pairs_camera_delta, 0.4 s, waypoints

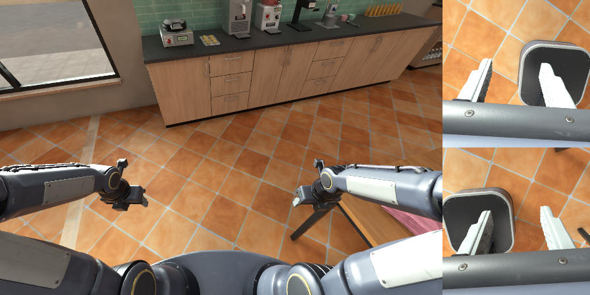R 298 199 636, 0 54 84, 100 0 0, 55. L -302 199 637, 0 54 84, 100 0 0, 55. Base. Head 0 49. Camera 1593, 0 -66 -75

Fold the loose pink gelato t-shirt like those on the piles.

R: position x=+0 y=+0 z=+0 rotation rx=-0.2 ry=+0.1 rz=-0.1 grip=+1 | L: position x=+0 y=+0 z=+0 rotation rx=-0.2 ry=+0.0 rz=+0.0 | base forward=+117 left=+19 turn_left=-6.6 | head pan=+0.1 tilt=+0.0
